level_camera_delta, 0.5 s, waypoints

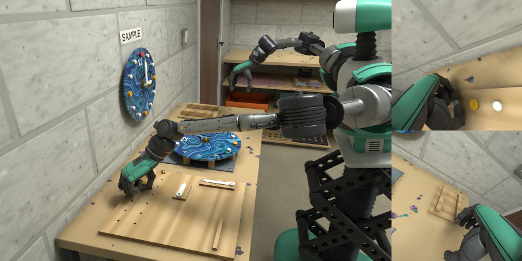R 198 373 1254, 1 100 0, -87 1 50, 60, tips 15 9 124, 21 84 126, 4 85 125, -12 85 121, -28 87 109. L -168 519 687, 1 100 0, 96 -1 28, 2, tips 18 -34 106, 19 -59 107, 6 -43 71, -9 -40 63, -21 -39 57. Base. Camera 528, 0 42 91, 100 0 0

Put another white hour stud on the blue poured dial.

R500500500500500500499t500500500i500500500m500500500r500500500l501500500 L513452510500500500498t501496499i501505498m500500495r499500495l500500496 B500500500
